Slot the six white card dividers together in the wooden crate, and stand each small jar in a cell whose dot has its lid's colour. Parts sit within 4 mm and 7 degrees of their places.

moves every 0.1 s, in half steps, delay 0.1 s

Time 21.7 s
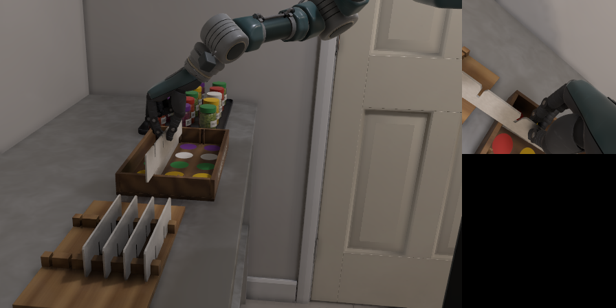C520 R474579492497600501400497509000t515540624i523553626m506553626r490542557l478541551e560521542

R542498595
R542500595498500501500
R537506584499500503500
R525520555
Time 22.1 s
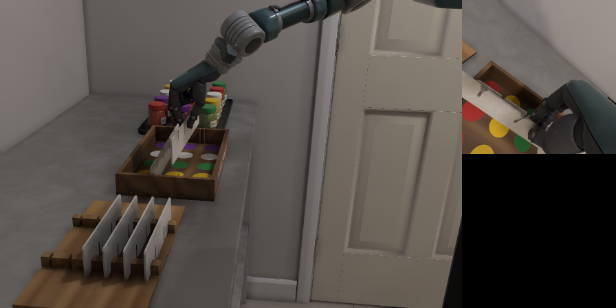C520 R482579513496600500400496509000t515540624i523553626m506553626r490542557l478541551e573507554

R512530525
R504520507
hold
hold
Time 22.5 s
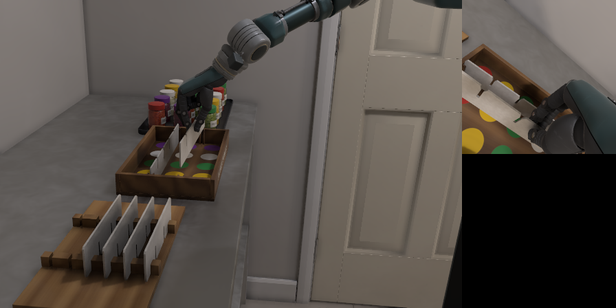C520 R485584518496600500400496509000t515540624i523553626m506553626r490542557l478541551e577504555

hold
hold
R501508497504498499500
R499516498507496500500
R499524498
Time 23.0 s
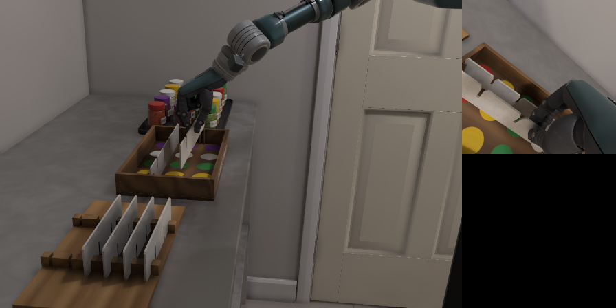C520 R485586518496600503400496507000t515540624i523553626m506553626r490542557l478541551e577505555

R502528499
R502532496
R503534498
R503534501
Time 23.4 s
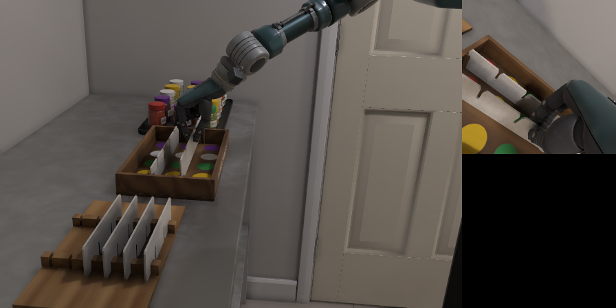C520 R484591518496600503400495507000t515540624i523553626m506553625r490542557l478541551e576508553

R502532499
R503528498
R503522498
R503512498
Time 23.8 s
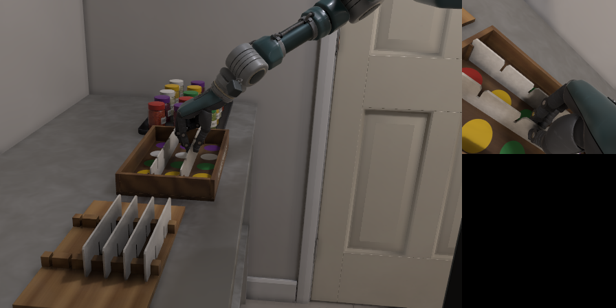C520 R484597518496600503400495507000t515540624i523553626m506553626r490542557l478541551e576512551

R503506498
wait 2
R503502498t501510497i499495498m499495498
R503500498t501500500i500499500m500499500
Rt500499500i500501500m500501500
Rt500499500i500502500m500502500
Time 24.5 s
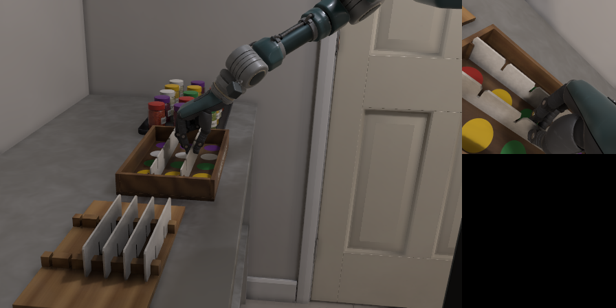C520 R484597518496600503400495507000t515539625i524554626m506553626r490542557l478541551e576512551

Rt500499500i500502500m500502500
R503496498t500498500i500503500m500503500
R502474499t500494499i500506499m500506499r500498502l500500502
R501450494t500496499i500505499r500498506l500499503
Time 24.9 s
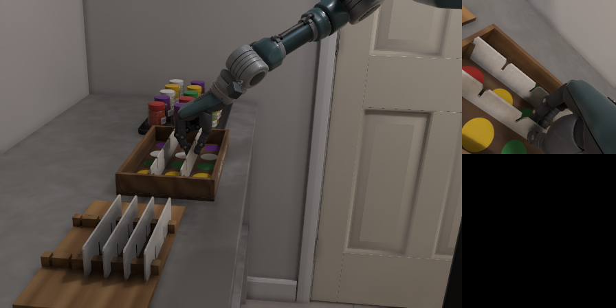C520 R485595518496600503400496507007t515536625i524558626m506558626r490541557l478541552e576511552

R495436475i500503500m500503500r500499506l501498506e492472513
R487438448t500499500e481490503
R476460422r500500502l500500503
R470488402499500498500r500500502l500500502
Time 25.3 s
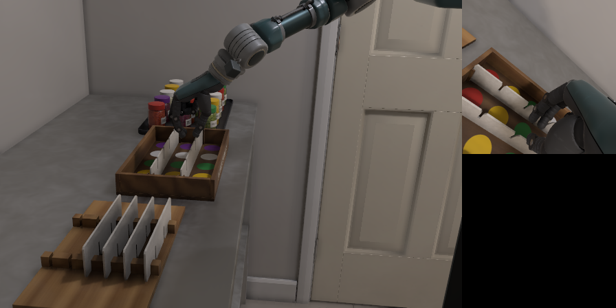C520 R482584511496600503400495507013t515533624i524561626m506561625r490540563l479539557e574508553

R467502394r500500502l500500502
R469504393499500498500r500500502
R469502393499502498500e443556440
R469502393
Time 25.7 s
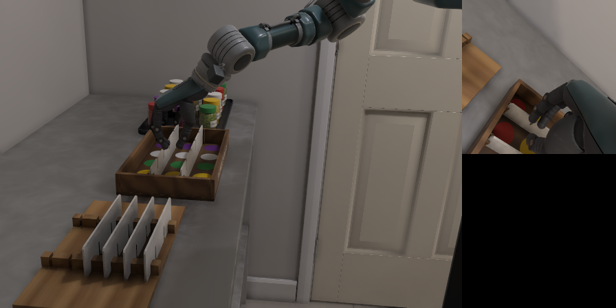C520 R474585486497600502400497508013t515533624i524561626m506561626r490540566l478539559e561525540

R469502393499500498500
R470504395499500498500
R469502393
R469504393499500498500e445528419
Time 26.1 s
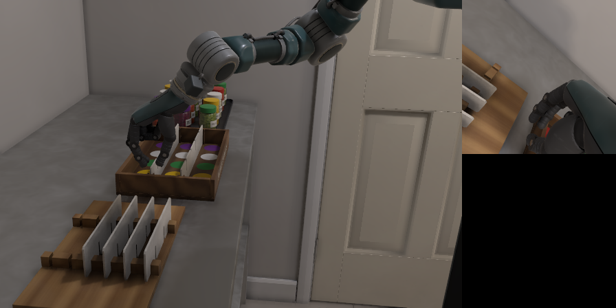C520 R468585466498600502400498508013t515533624i524561626m506561626r490540566l478539559e551533527

R469502393e444520417
R468502396497502499500e449516414
R470504395e454512410
R471502399e457506411
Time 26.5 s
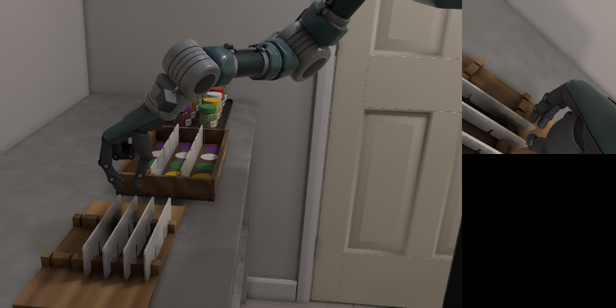C520 R459586441500600500400500509013t515533624i524561626m506561626r490540566l478539559e537538504

R478502418500500500500e465500427
R485500442
R493500468
hold
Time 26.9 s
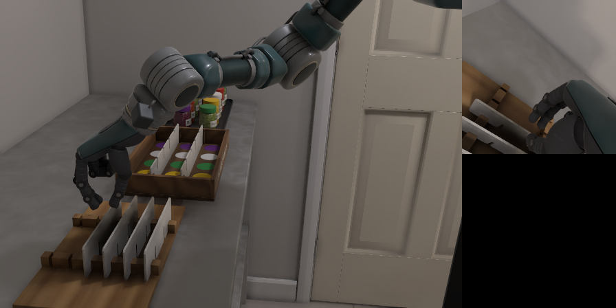C520 R455586428500600500400500509013t515533624i524561626m506561626r490540566l478539559e532538492

hold
hold
hold
hold
R500518500499500498500
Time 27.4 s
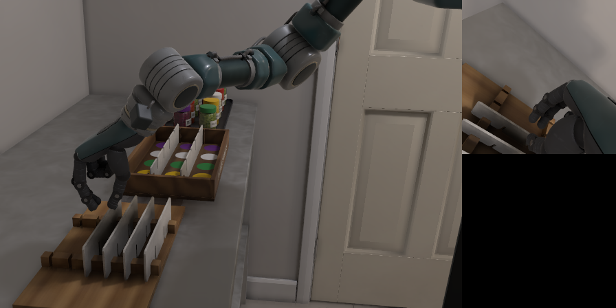C520 R455586428500600500400500509013t515533624i524561626m506561626r490540566l478539559e532538492

R498538501
R497546499
R501540497
R503524498
